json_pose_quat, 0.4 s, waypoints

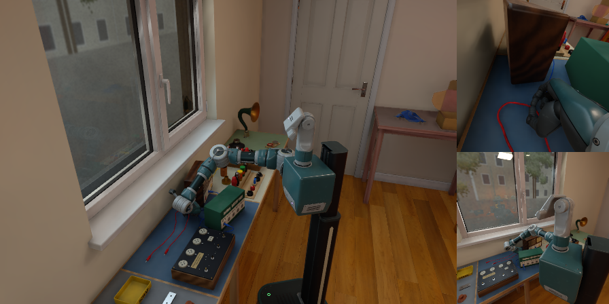R 562 -277 9, 24 -36 -90, -82 -57 0, 0, tips 18 39 106, 20 52 107, 7 44 65, -10 42 57, -22 41 52. Base. Camera 613 1136 1084, -17 -88 -45, -98 20 -1
{"arm": {"position": [0.562, -0.277, 0.009], "rotation": [0.105, 0.863, -0.453, 0.196], "gripper": 0.000, "thumb": [0.018, 0.039, 0.106], "index": [0.020, 0.052, 0.107], "middle": [0.007, 0.044, 0.065], "ring": [-0.010, 0.042, 0.057], "little": [-0.022, 0.041, 0.052]}, "base": [0.000, 0.000, 0.000]}

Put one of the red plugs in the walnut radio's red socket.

{"arm": {"gripper": 0.011, "thumb": [0.017, 0.028, 0.107], "index": [0.018, 0.065, 0.107], "middle": [0.007, 0.043, 0.074], "ring": [-0.010, 0.041, 0.064], "little": [-0.022, 0.040, 0.058]}}
